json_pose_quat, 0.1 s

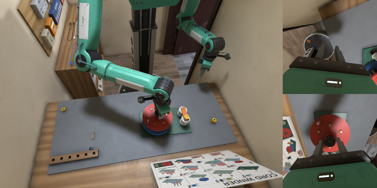R 546 -88 147, 0 0 -100, -100 -8 0, 46. L 338 260 132, 0 0 -100, 82 -58 0, 35. Base. Camera 872 -260 851, -54 14 -83, 24 97 0
{"right": {"position": [0.546, -0.088, 0.147], "rotation": [0.000, -0.735, 0.679, -0.002], "gripper": 0.046}, "left": {"position": [0.338, 0.260, 0.132], "rotation": [0.000, -0.889, -0.459, -0.001], "gripper": 0.035}, "base": [0.000, 0.000, 0.000]}

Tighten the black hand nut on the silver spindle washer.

{"right": {"rotation": [0.001, -0.877, 0.481, -0.001]}}
